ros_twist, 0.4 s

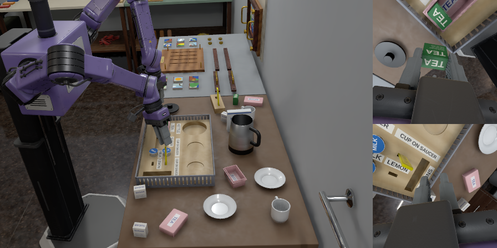R 491 -157 168, 27 -19 -94, 77 -55 34, 18. L 376 179 130, 0 0 -100, -73 -68 0, 40. Base. Camera 769 -1174 937, -16 82 -56, 99 16 -5

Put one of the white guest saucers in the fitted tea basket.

right_twist: {linear: {x: 0.125, y: -0.133, z: -0.060}, angular: {x: -0.26, y: -0.50, z: 0.44}}
right_gripper: {position: 0.018}
left_twist: {linear: {x: 0.044, y: -0.081, z: 0.018}, angular: {x: 0.01, y: 0.00, z: -0.71}}
left_gripper: {position: 0.038}
cmd_vel: {linear: {x: 0.000, y: 0.000}, angular: {z: 0.000}}
